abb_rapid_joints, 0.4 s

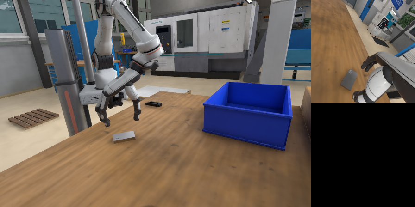R joints 67 31 95 -63 86 102, 142 -558 71, -2 0 -100, -100 -6 2, 90, tips 21 11 177, 34 122 178, 9 122 178, -14 57 93, -30 56 84. Torso joints 518. Camera 166 -1186 346, 17 92 -34, 98 -20 -7
MoveAbsJ [67.4,31.3,94.9,-63.0,86.2,101.7], vmax, fine, tool0;
g_MoveTo 89.7;
Set_thumb [21.5,10.9,176.5];
Set_index [34.1,122.1,178.0];
Set_middle [9.2,121.7,177.8];
Set_ring [-13.9,57.3,93.3];
Set_little [-30.2,55.6,84.1];
Set_torso [518.1];

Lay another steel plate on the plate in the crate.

MoveAbsJ [68.8,39.0,88.3,-62.3,84.8,102.3], vmax, fine, tool0;
g_MoveTo 89.6;
Set_thumb [21.1,10.5,176.5];
Set_index [34.1,122.6,178.0];
Set_middle [9.2,121.9,177.8];
Set_ring [-13.9,57.3,93.4];
Set_little [-29.9,55.7,84.2];
